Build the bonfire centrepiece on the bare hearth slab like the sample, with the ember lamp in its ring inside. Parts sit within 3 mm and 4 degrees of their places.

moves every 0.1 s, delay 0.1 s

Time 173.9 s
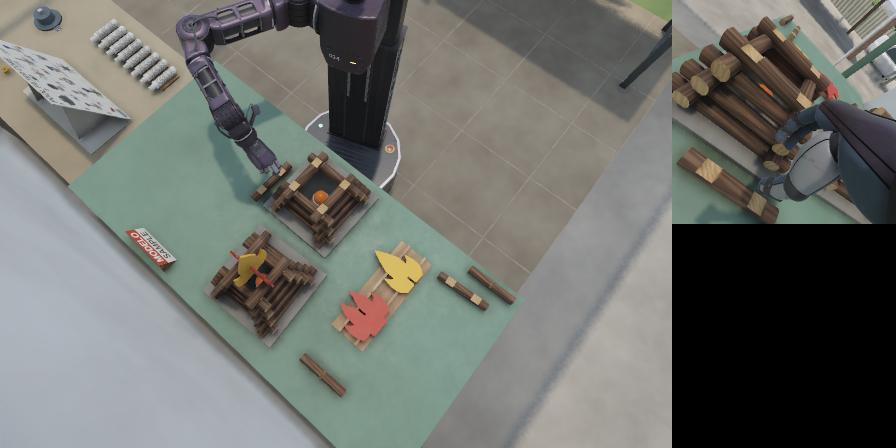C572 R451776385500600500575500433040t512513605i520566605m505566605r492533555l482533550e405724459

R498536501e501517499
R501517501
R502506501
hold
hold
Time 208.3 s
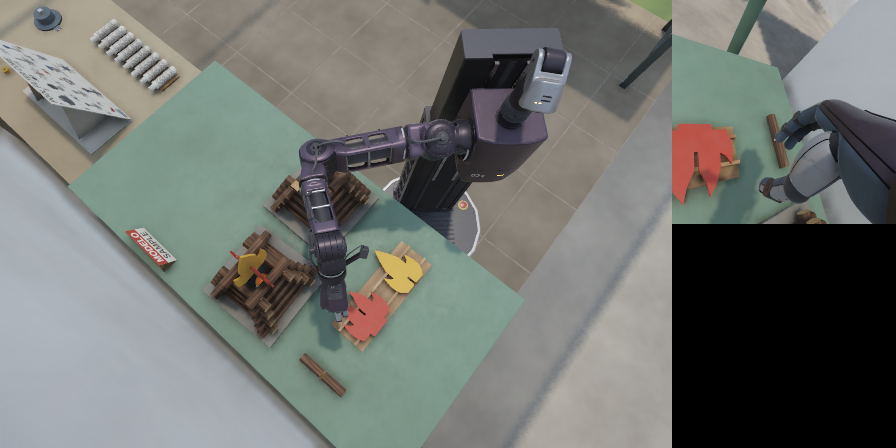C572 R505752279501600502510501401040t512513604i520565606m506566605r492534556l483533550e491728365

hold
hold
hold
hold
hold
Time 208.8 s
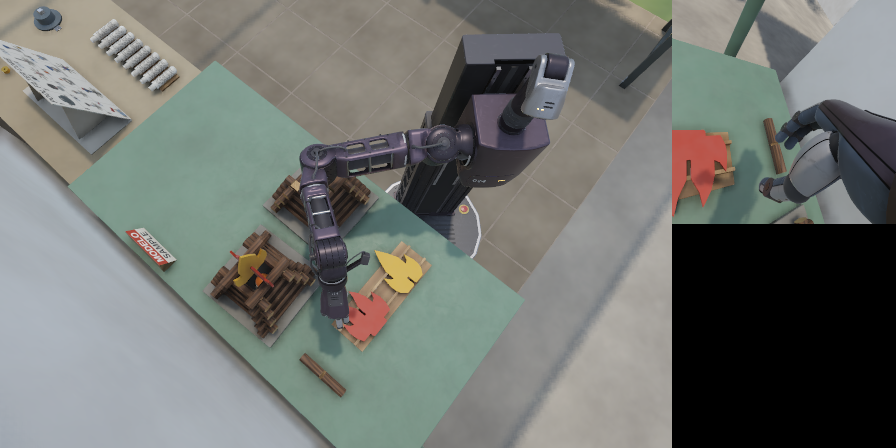C572 R505752277501600501510501401040t512513604i520565606m506566605r492534556l483533550e491728362

hold
hold
R499507493500504500500
R496516483500510500500
R492527471500516501500
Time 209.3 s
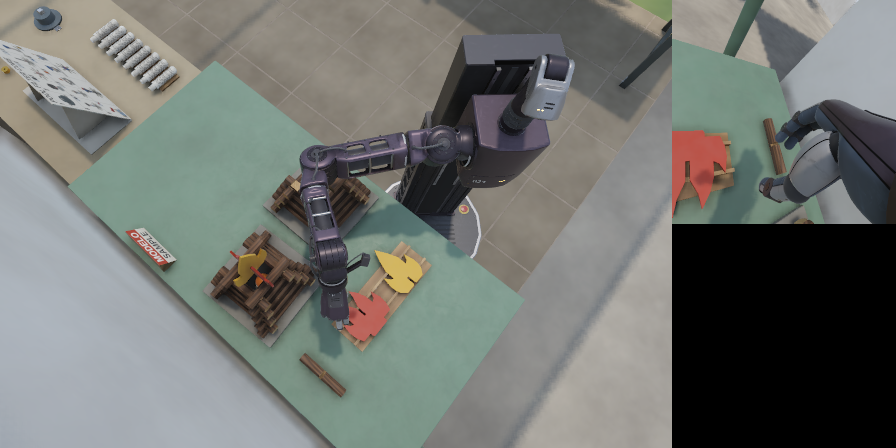C572 R504754275501600501506501400040t512513604i520565606m506566605r492534556l483533550e492729360

R490534463500520501500
R489539458499523501500
R488540456499525501500
R488541456499526502500
R488541456499525502500
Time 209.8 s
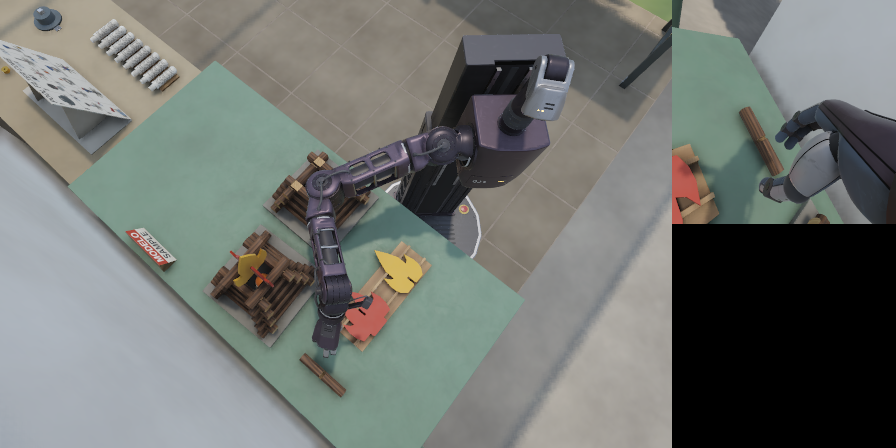C572 R498771256502600501470501405040t512513604i520565606m506566605r492534556l483533550e499738342

R488540458499524502500
R489537462499522501500
R493530472499517502500
R496522482499511502500
R498511492499506502500
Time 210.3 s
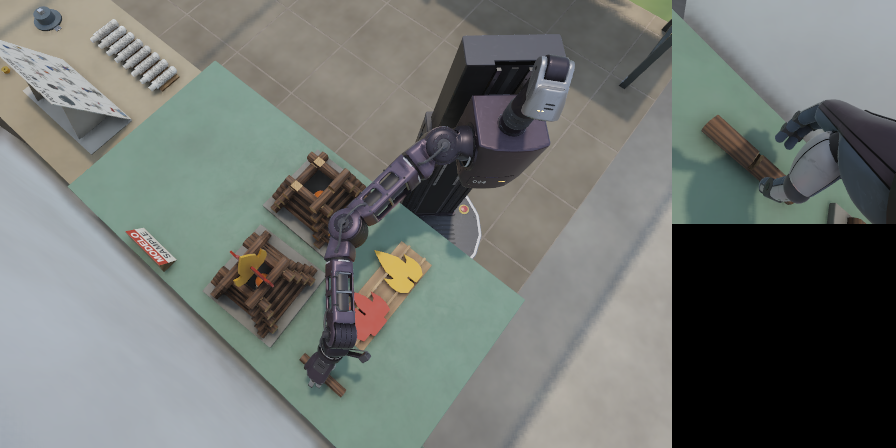C572 R493788238501600501440501420040t512513604i520565606m506566605r492534556l483533550e512745325

R499504498
hold
R501499501500500500500
hold
hold
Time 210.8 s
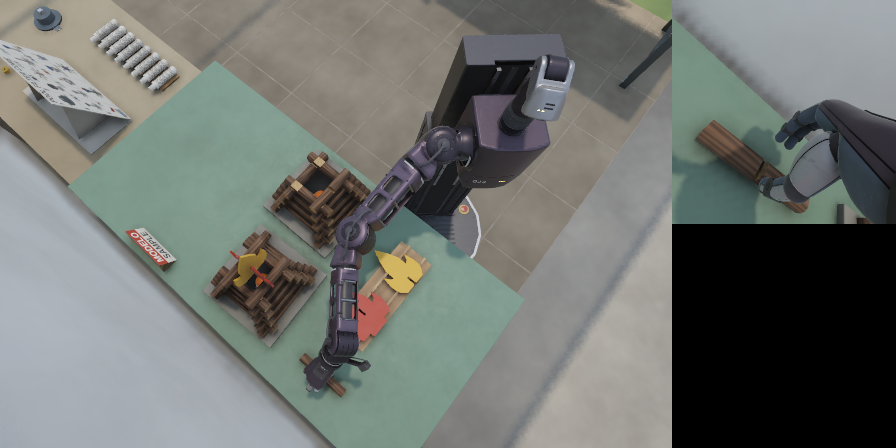C572 R493792236500600500436500423040t512513604i520565606m506566605r492534556l482533550e515746322

R501510501t500503500i500498500m500499500
R501521502t501511499i499494499m500495499r500500498l500500499
R501526502t500504500i500497500m500498500r500500499l499500500
R500522501t501510499i500494499m500494499r500500498l500500498
R501515501t500502500i500496500m500496500r500500501l500500501
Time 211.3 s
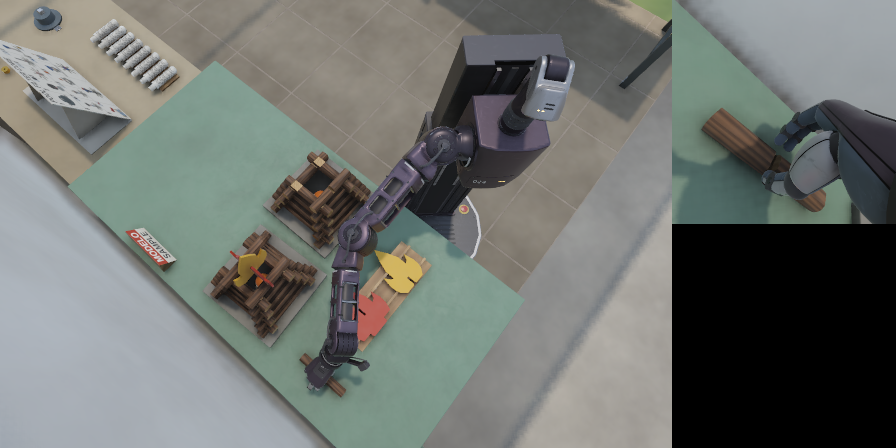C572 R493801236500600500436500423029t513520604i520561605m506562605r492534554l482533549e517750321

R501507501i500495500m500496500
Rt499496501i500501501m500496501
R501500501m500496501
Ri500502500m500495500
Rt500499500m500494500
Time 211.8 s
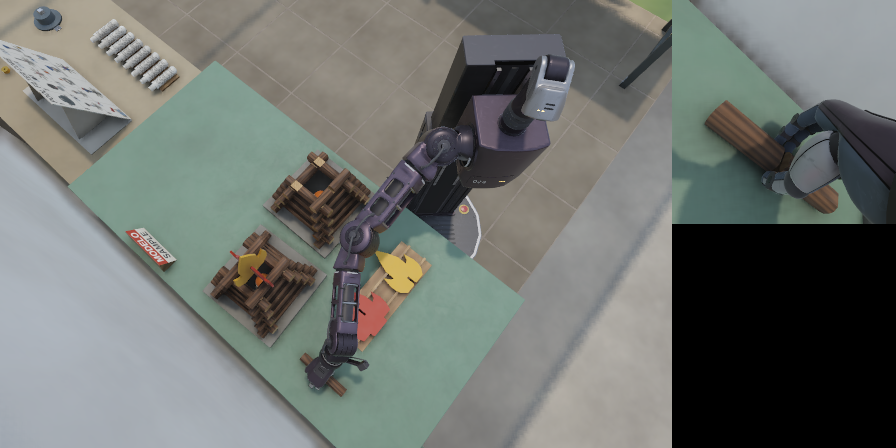C572 R493803236500600500436500423027t512518605i520559606m506556606r492534556l482533550e518751321

Rt500502500i500498500m500499500
Rt501511498i500493499m499496498r500500499l500500499
Rt502520495i499489498m499493497r500500497l500500498
Rt502524493i499489497m499489495l501500498
Rt501521493l501500498
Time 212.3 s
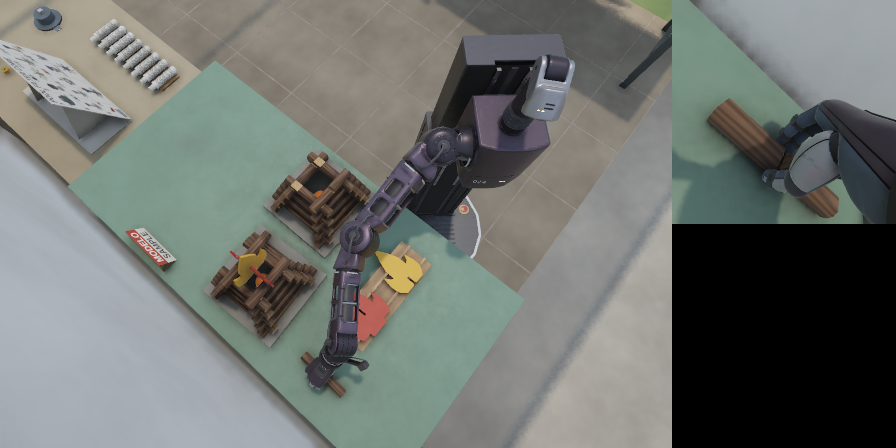C572 R493803236500600500436500423021t513521604i520555605m505555605r492534554l482533549e518751321

Rt501522493i499489497m500487495r500500498l501500498
Rr500500498
R501498503r500500498l500500498
hold
R501498502r500500498l500500498
hold
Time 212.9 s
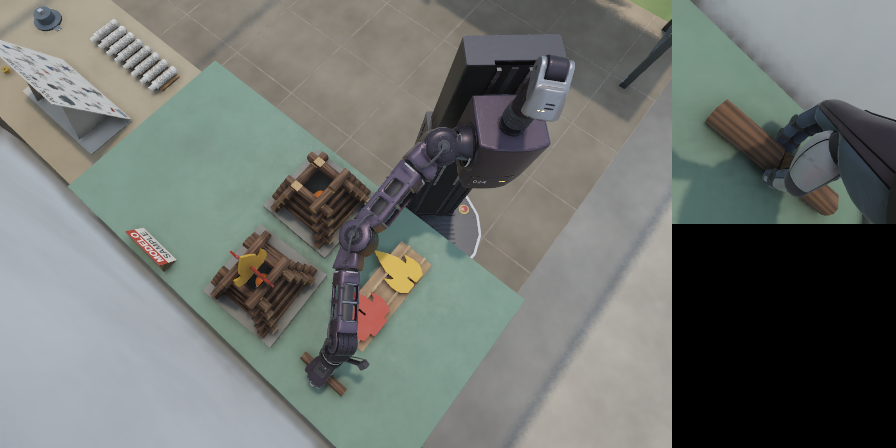C572 R493803237500600500436500423021t513521604i520555605m506554606r492534551l482533546e517751322

hold
R501486501r499501498l500501498
R501474502e491487504
R500468507498497501500
R500470515495493502500
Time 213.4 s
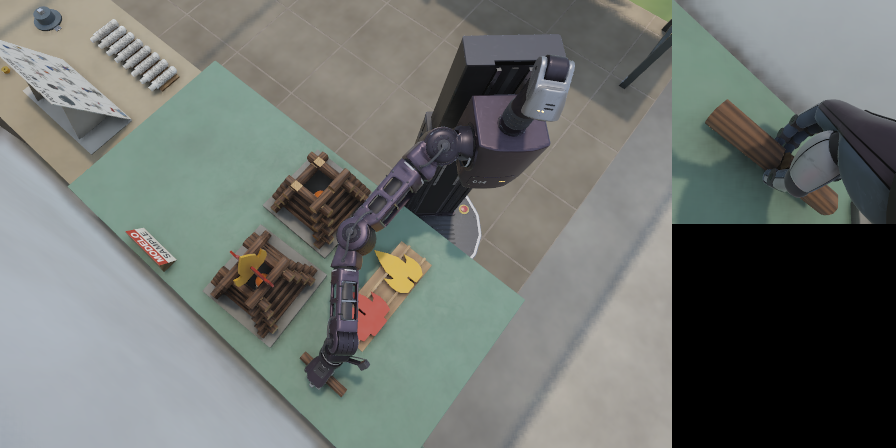C572 R493795237499600499437499422021t512521604i520555605m506554606r491534548l482534543e514747324

R500469528491488503500
R501465540488485504500t502522493r500501499l500501500
R505460549487486503500
R509458554487489502500
R513458555490495499500
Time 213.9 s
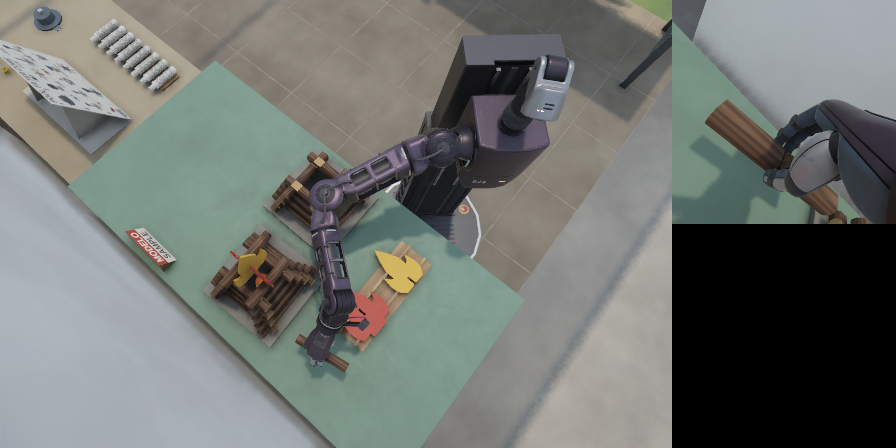C572 R494777256496598479455479413021t512521605i520555605m506554606r491535547l482535543e495738352

R515459555493501496500
R516460554496506493500
R516461554498509492500
R515462554501512491500
R512463555505513491500e505473541
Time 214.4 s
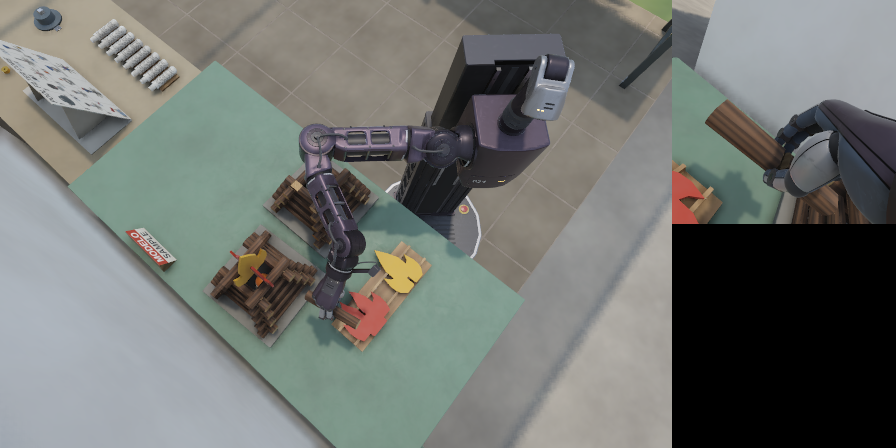C572 R501758282502596472444478420021t512521605i520555605m506554606r491535547l482535543e491719378

R505463556509514492500
R496466556513514493500e512469538
R483471554516513495500e520452537
R472477552518512497500e528441533
R461484547518512499500e528449526
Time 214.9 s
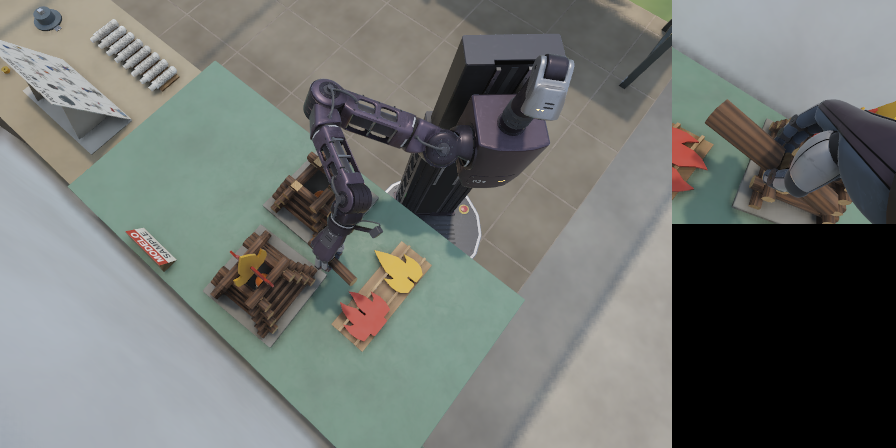C572 R496743310507599492426500433021t512521605i520555605m506554606r491535547l482535543e498700397

R454491543516512501500e522468518
R450498541513514502500
R449502541510517503500
R450504543507520504500
R451505544505523504500
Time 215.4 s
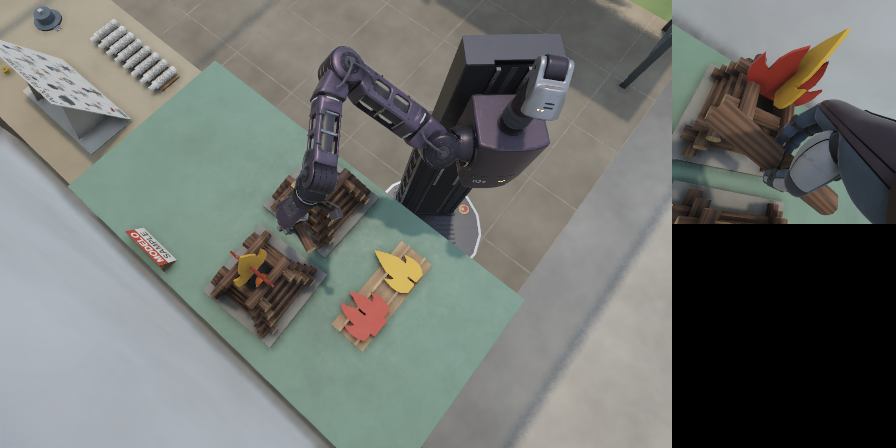C572 R474742330506599509412510453021t512521605i520555605m506554606r491535547l482535543e505691403

R452506546503526504500
R453507547501528504500
R455508548500531505500
R456508549499533505500
R457508550498535505500
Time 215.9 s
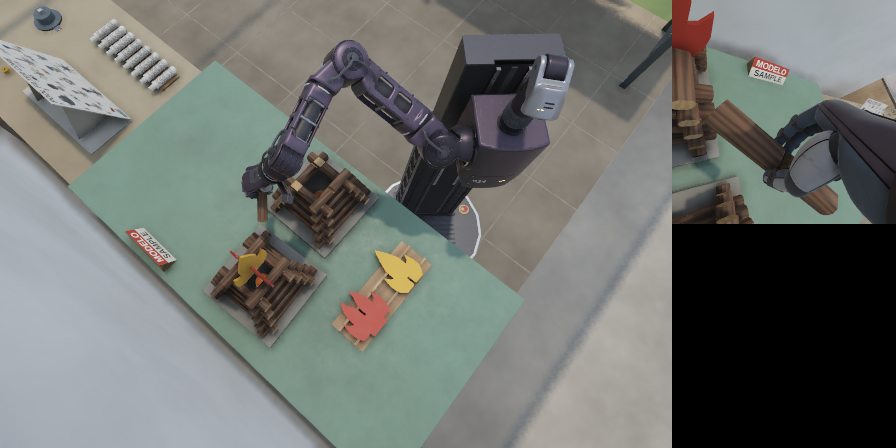C572 R448746356505599509400505504021t512521605i520555605m506554606r491535547l482535543e508690407

R458508551497536505500
R460509550497536505500e492502487
R462508548497535505500t503522493m499487494r500501500e490504484
R471505538497528504500e489508486
R480504527498520503500
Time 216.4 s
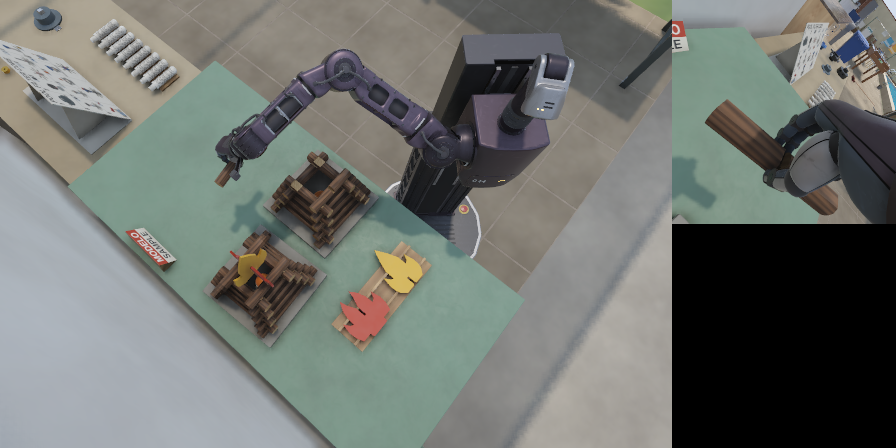C572 R430749378502600501416501555021t513521605i520555605m506554605r492536547l482535543e505691404

R490502514500511502500
hold
hold
hold
R501500499
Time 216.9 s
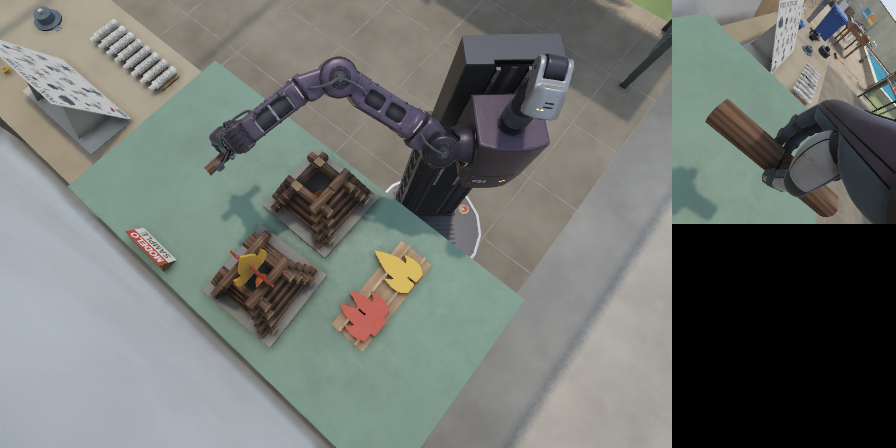C572 R426750384500600500424500565021t513521605i520555605m506554605r492536547l482535543e503694401

hold
R500501497
hold
hold
hold
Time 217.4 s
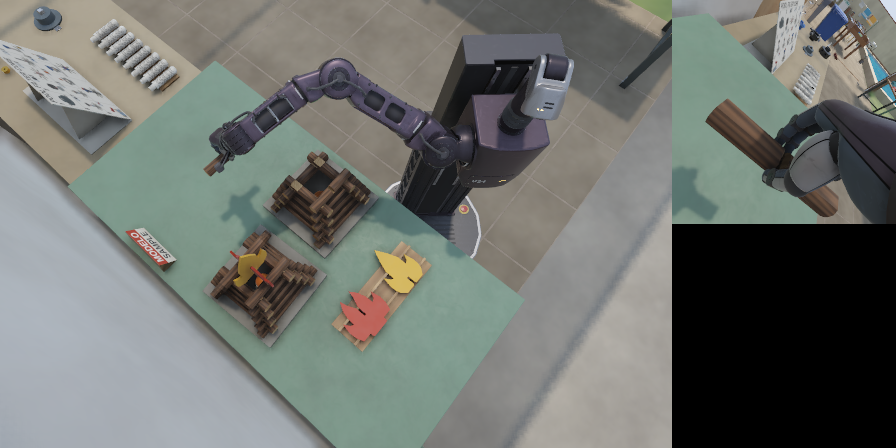C572 R425751383500600500424500565021t513521605i520555605m506554605r492536547l482535543e502694401

hold
B501505500
B502515500
B504529501
B506542501
B507552501
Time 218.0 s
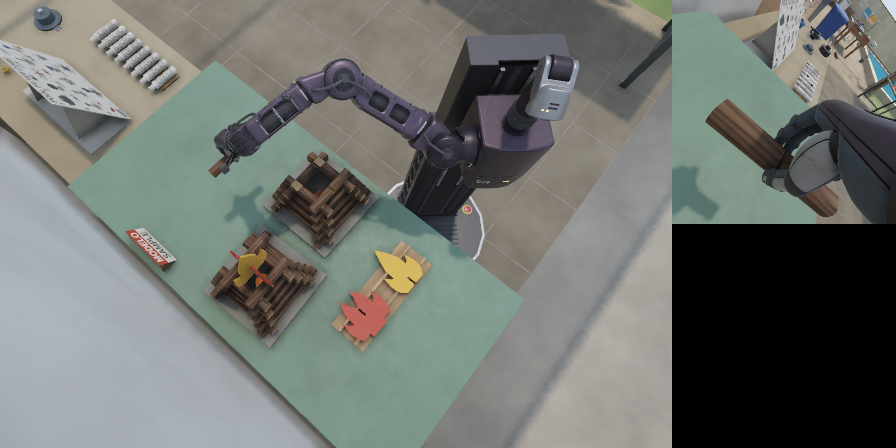C572 R433751382501600500424500565021t513521605i520555605m506554605r492536547l482535543e514693400

B508559501
B508562501
B508561501
B508556501
B507548500
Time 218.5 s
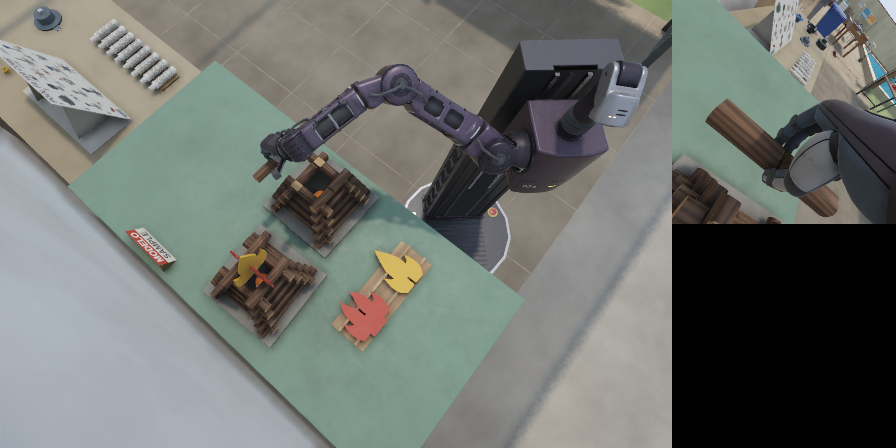C572 R463750378500600500424500565021t513521605i520555605m506554605r492536547l482535543e540694396

B505538500
B503525501
B502511501
hold
hold
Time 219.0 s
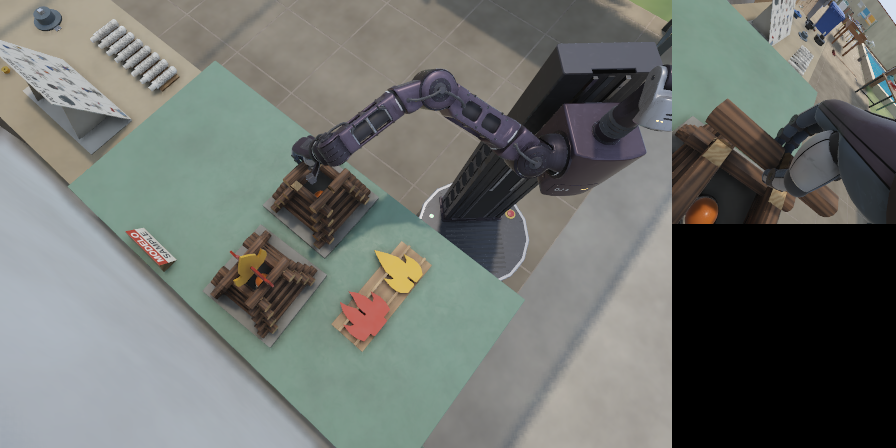C572 R481750375500600500424500565021t513521605i520555605m506554605r492536547l482535543e557694394

Rt501523493
hold
hold
R502499499
hold
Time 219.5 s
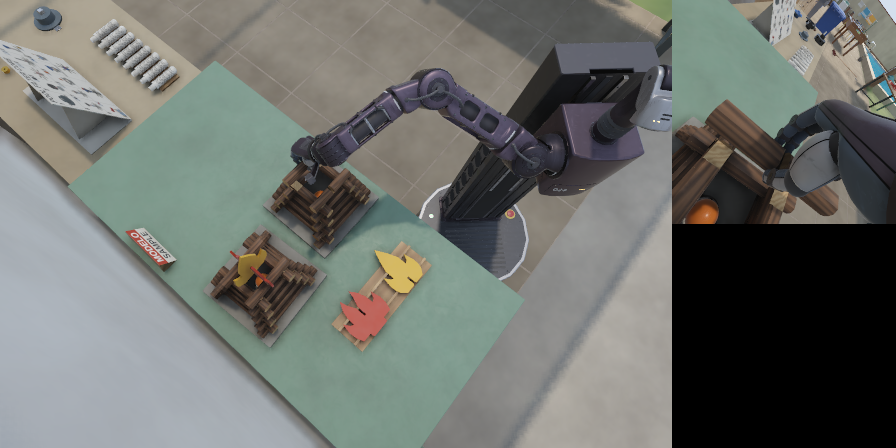C572 R480751375500600500424500565021t513521605i520554605m506554605r492536547l482535543e557694394

hold
hold
R505506499
R508514499
R507520499
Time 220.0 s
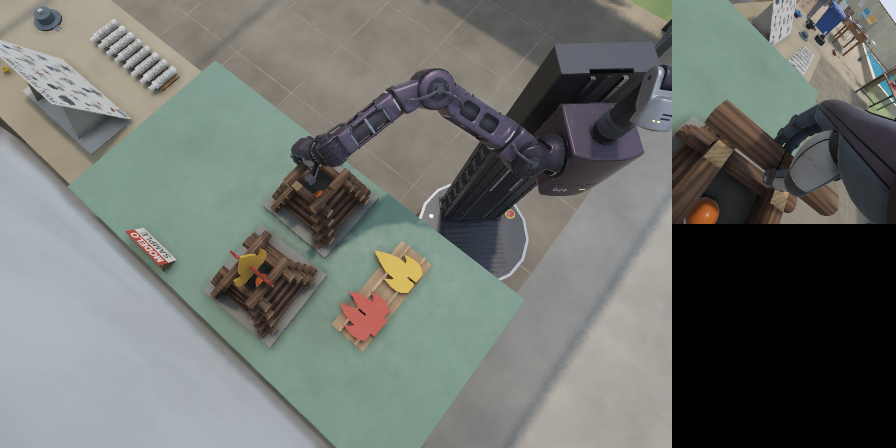C572 R481753375500600500424500565021t513521605i520554605m506554605r492536547l482535543e557694395

R504520499
R502514499
hold
hold
hold
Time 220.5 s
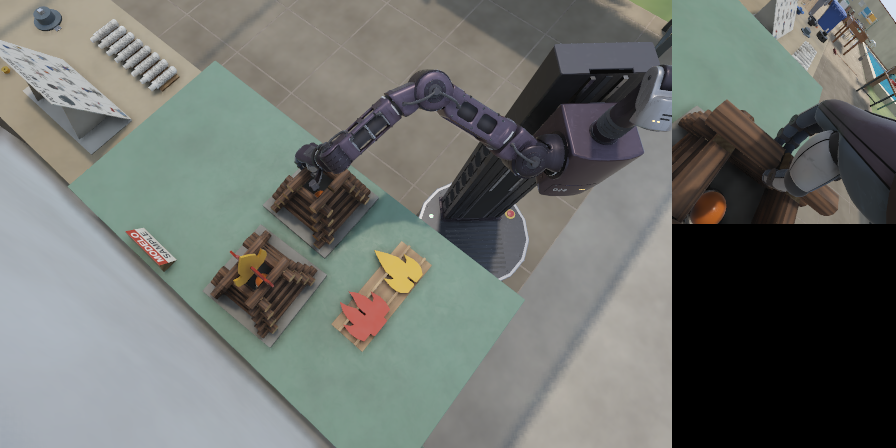C572 R482759375500600500424500565021t513521605i520554605m506554605r492536547l482535543e556696395

R502499499
R501500499
R500504499499499500500
R499509499499498500500
R499511500
R500510500500499501500
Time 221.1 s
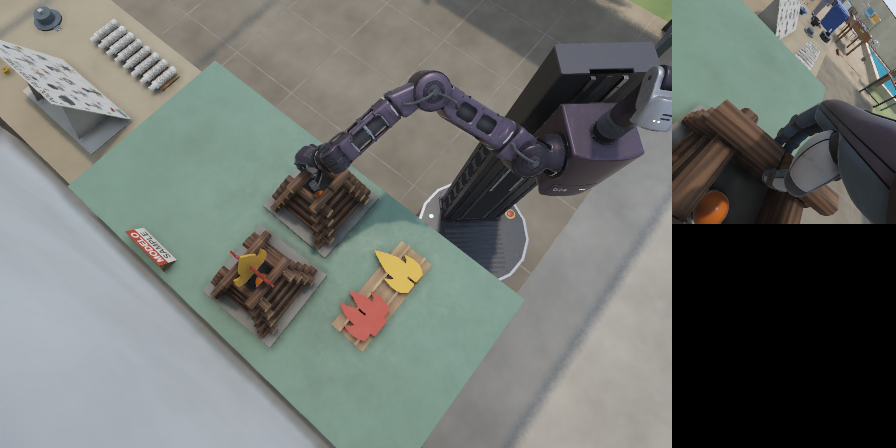C572 R481762375500600499423501564021t513521605i520554605m506554605r492536547l482535543e556697395

R501506499
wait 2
R501499499t501512497i499495499m499494498
R501498499t500499500i500499500m500499500
Rt500498500i500502500m500502500
Rt500496500i500504500m500504500
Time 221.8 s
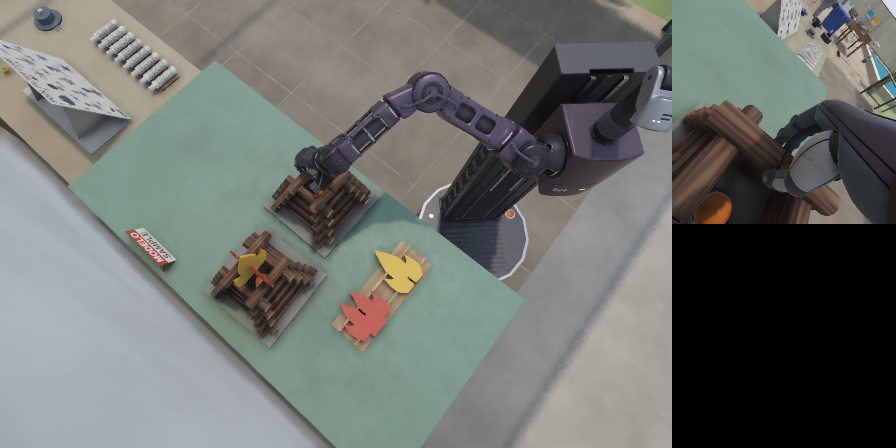C572 R481764375500600499423500563022t513520605i520555606m506555606r492536547l482535543e555698395

Rt500491499i500511499m500512499r500500501l500500501
Ri500510500r500500503l500499503
Rt500496500i500506500m500507500r500499503
Rr500498505l501498504
Rt500502500m499500500r500499503l500500503
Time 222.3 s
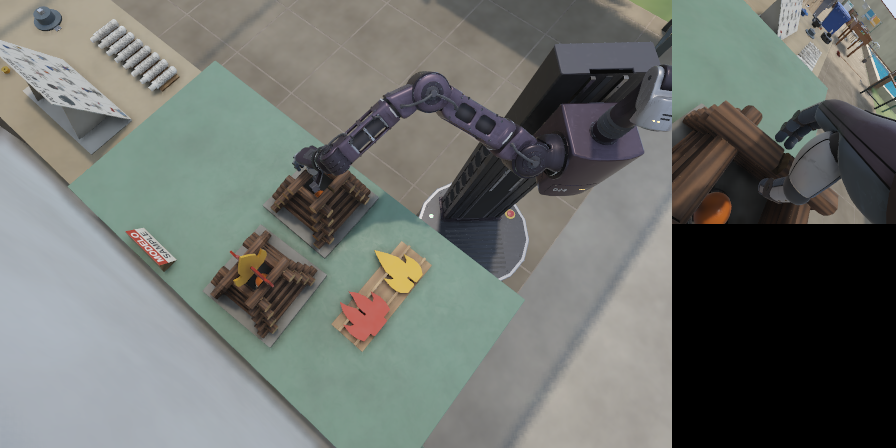C572 R481764375500600499423500563042t513511604i520566605m506566605r492536550l482534545e555698395

R502498500r500500503
Rt500501500r500500502l500500501
Rl501499502
Rr500500501
Rr500500501
hold
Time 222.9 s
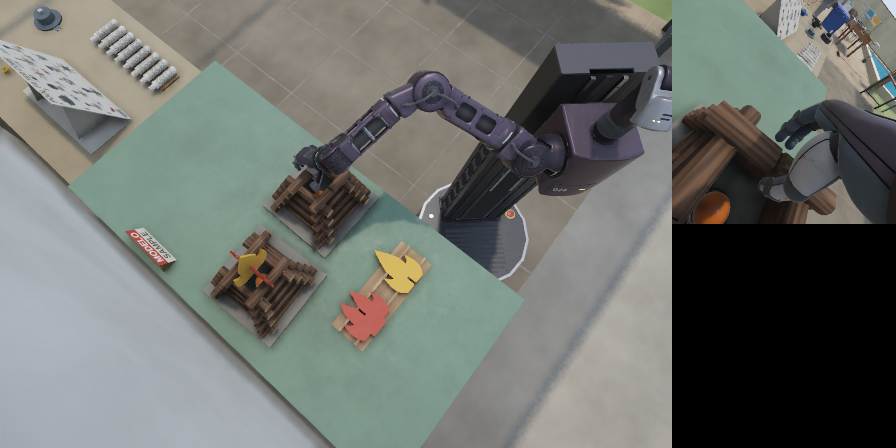C572 R481763376500600499423500563040t513513604i520566605m505566605r492534555l482533550e556697395

R501492499r500499501
R501479499
R504467494498502499500t500505500i499495500m500495500
R510462484493505496500e506482491
R516468470487509493500t500505500i500495500e505479483
R524481453480513490500t500501500i500499500e503480477
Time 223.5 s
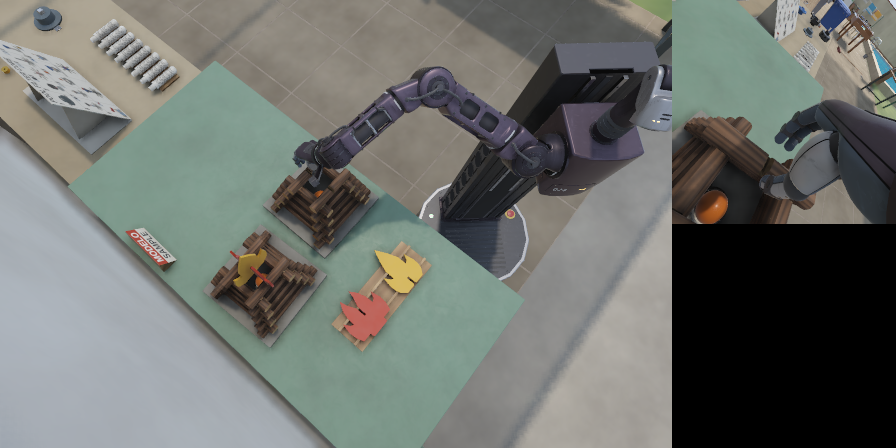C572 R482753373502600495425504565034t513516605i520562605m505563605r492534556l482533550e558693395

R528496443476515488500t500506499i500497499m500497499r500500499l500500499e501487477
R531505439474517486500t500502500i500498500m500497500r500501500l500501500e497497484
R532510439473518486500t500507498i500496499m500497499r500500499l500500499e494506492
R532512439473518486500t500499500i500501500m500501500r500500501l500500501
R533513439473517486500t500508499i500497500m500497500r500500499l500500499
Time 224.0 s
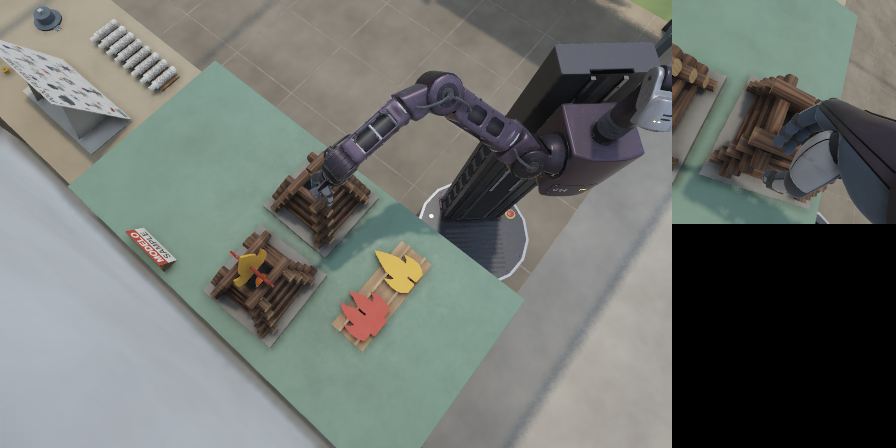C572 R498750342515586451451549572023t513522604i520557605m505558604r492534555l482533550e558688386

R533514438473517485500t500497501i500501501m500500501r500500501l500500501
R532520441474517486500
R530530444476516487500
R526543452480513489500i500501500
R520556463484510492500
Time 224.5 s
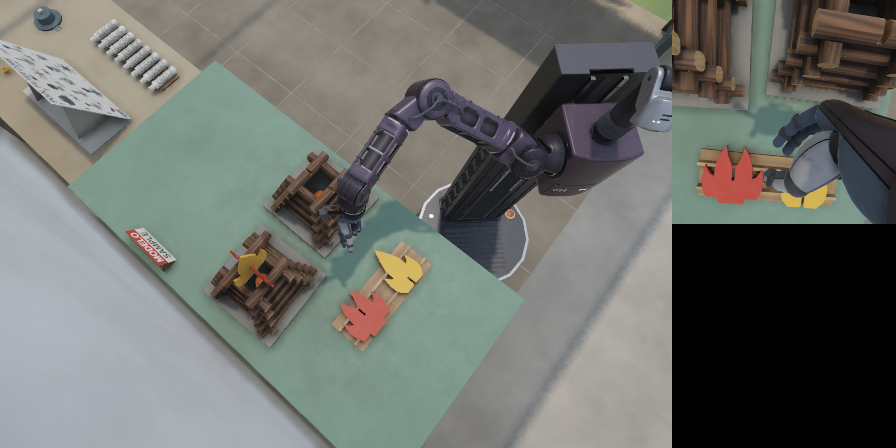C572 R511758315513557419482582555025t513521604i520558606m505558605r492534556l482533550e554695387

R515564474489508494500
R511568483492505496500
R507561490
R504547495498501500500
R502529499
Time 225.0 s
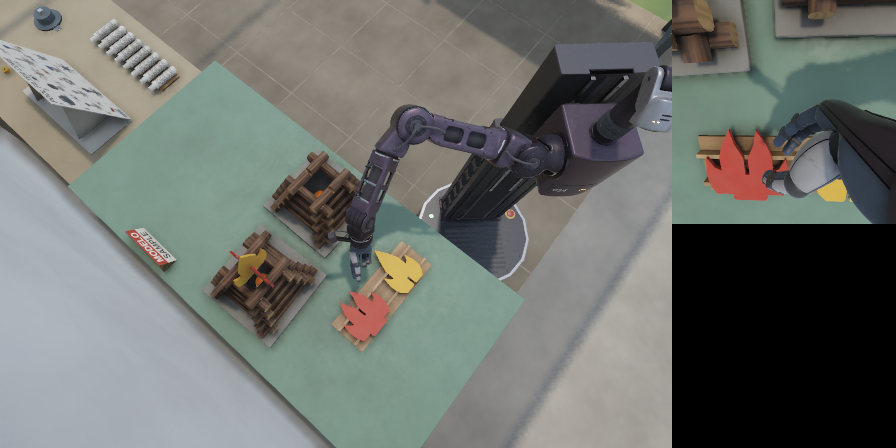C572 R517789302508540409496592540026t513520604i520559605m505558605r492534556l482533551e547714379

R502513500
hold
hold
hold
R499507495501501500500
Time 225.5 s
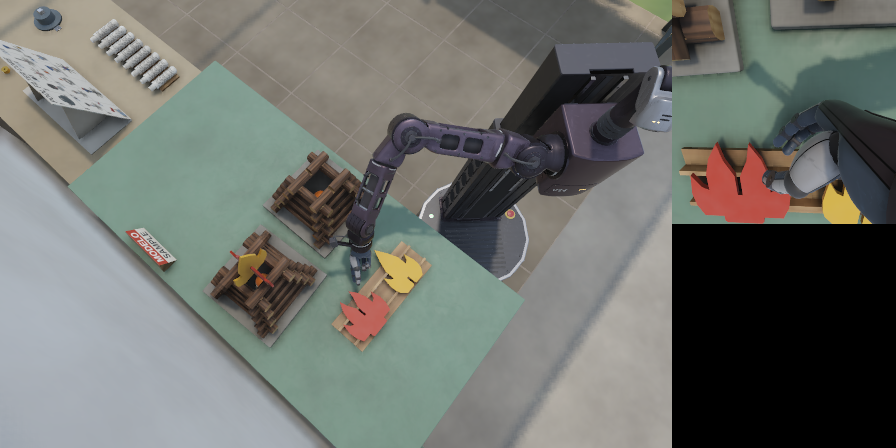C572 R518795302508540409496592540026t513520604i520559605m505558605r492534556l482533551e546715378

R498514489
R499513483
R501507480
R502501480
R503501482
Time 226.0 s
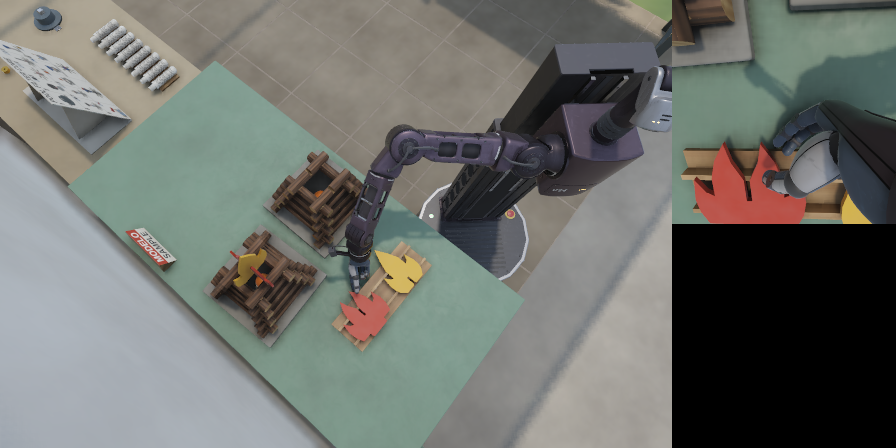C572 R517799295507541409497591541025t513520604i520559605m505557605r492534556l482533551e545721372

R502501487500501500500m500502500
hold
Rm500503501
Rt500505500i500495500m500497501
hold
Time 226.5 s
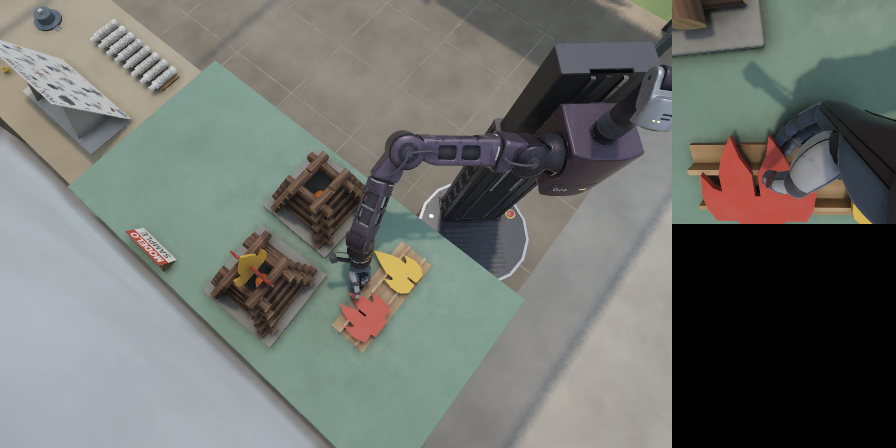C572 R517799292506541409497591541024t513521604i520558605m505556605r492534556l482533551e545722370

Rt500505500i500494500m500496500
Rt500504500i500494500m500495500
Rt500504500i500494500m500495500
Rt500504500i500494500m500495500
Rt500504500i500494500m500495500
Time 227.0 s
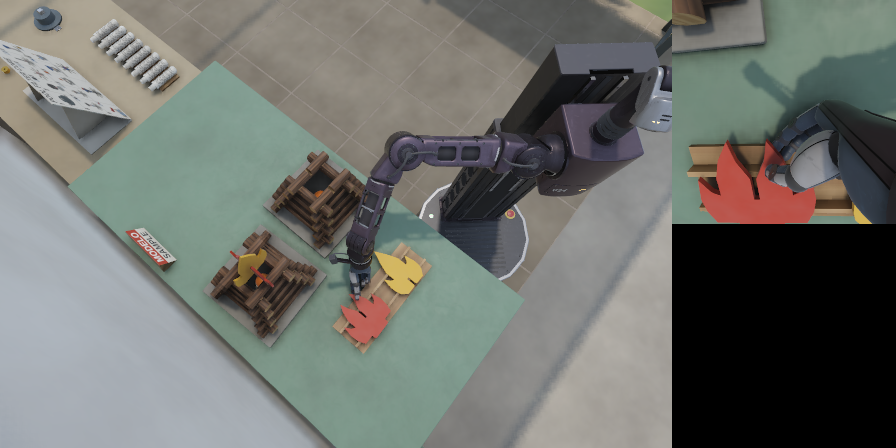C572 R517799292506541409497591541010t513527604i520549606m505550605r492534556l482533551e545722370

Rt500504500i500494500m500495500
Rt500504500i500494499m500495500
Rt500502499i499497499m500499499l500500499
Rt500508497i499496498m500498498r500500498
Rt501513495i498495497m500496497l501500498
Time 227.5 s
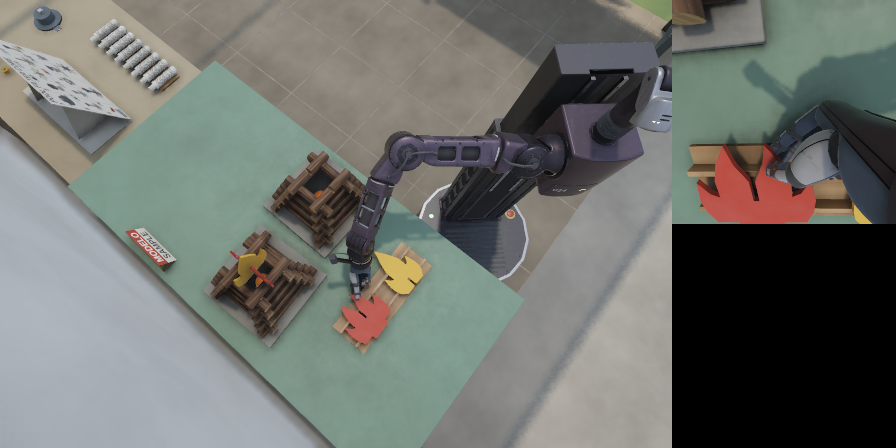C572 R517799292506541409497591541004t513529605i520544606m505546605r492534556l482533550e545722370

Rr500500497l501500498
Ri498493497m499494497
Rr500500498l501500498
Rr500500498l500500498
Rr500500498
hold
R501494499r500500498l500500498
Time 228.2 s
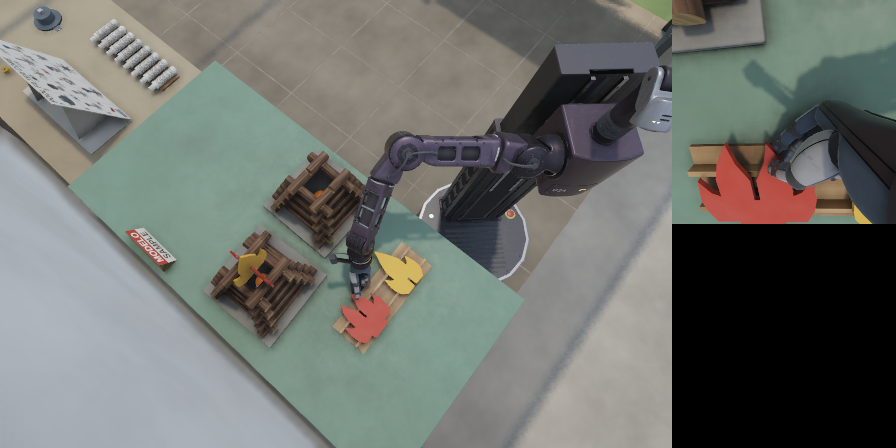C572 R517799292506541409497591541002t512531604i520545605m505546605r492534551l482533546e545722370

R501485498
R501476496
R502470494r500501498l500501498
R502465493
R502461495
